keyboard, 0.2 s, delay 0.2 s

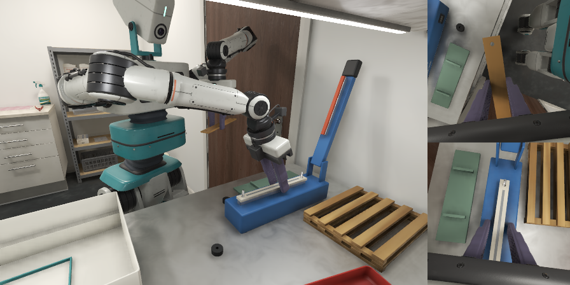R 187 311 558, 36 91 19, 47 0 -88, 37. L 11 191 788, 0 100 0, -88 0 47, 31. Base. Camera 398, 0 31 95, 100 1 0

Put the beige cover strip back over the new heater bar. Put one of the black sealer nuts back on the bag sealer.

R> r7 L> x8
